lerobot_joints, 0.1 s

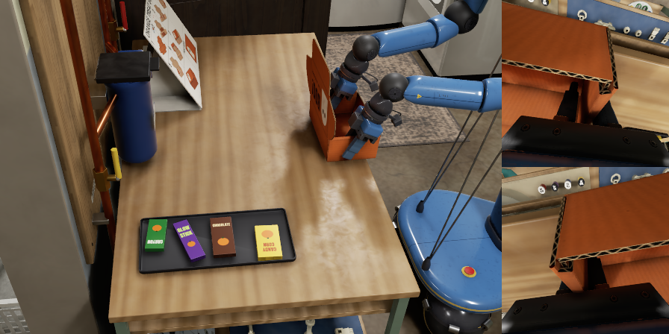R joints -15 9 79 -6 -65 15, 573 -108 801, 42 1 -91, -2 100 0, 13. L joints -15 7 84 -7 -66 18, 565 110 812, 44 -1 -90, -3 100 -2, 26. Torso joints 734. Base. Camera 992 1335 1822, -10 -76 -65, -99 12 1
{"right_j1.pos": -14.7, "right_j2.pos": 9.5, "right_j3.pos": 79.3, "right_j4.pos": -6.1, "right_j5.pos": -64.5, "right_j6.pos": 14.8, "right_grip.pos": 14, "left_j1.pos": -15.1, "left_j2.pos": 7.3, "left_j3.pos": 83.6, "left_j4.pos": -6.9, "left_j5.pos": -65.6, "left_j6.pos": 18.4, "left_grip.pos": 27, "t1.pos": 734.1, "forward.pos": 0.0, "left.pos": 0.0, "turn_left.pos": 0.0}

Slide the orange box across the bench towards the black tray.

{"right_j1.pos": -14.6, "right_j2.pos": 9.0, "right_j3.pos": 78.7, "right_j4.pos": -6.3, "right_j5.pos": -62.7, "right_j6.pos": 14.7, "right_grip.pos": 4, "left_j1.pos": -15.4, "left_j2.pos": 7.5, "left_j3.pos": 83.3, "left_j4.pos": -7.6, "left_j5.pos": -65.8, "left_j6.pos": 18.7, "left_grip.pos": 27, "t1.pos": 733.7, "forward.pos": 0.0, "left.pos": 0.1, "turn_left.pos": 0.0}
